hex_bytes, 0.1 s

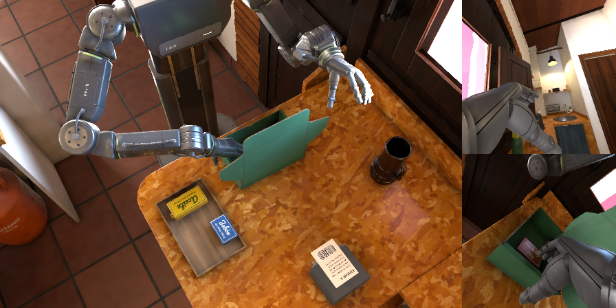R -67 1214 623, 5 100 -9, 91 0 42, 69, tips 12 -2 105, 18 80 105, 3 80 105, -11 80 102, -23 81 89. L 235 911 611, 0 44 -90, -57 73 36, 81, tips 13 10 103, 18 -89 104, 3 -90 105, -11 -90 102, -24 -88 86. Base. Camera 1307, -4 89 46, 100 5 0

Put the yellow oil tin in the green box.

7E1777782817807938248800800800800800800800800800800800800800800800800800800800800800000800800800800800800800800800800800800800800800800800800
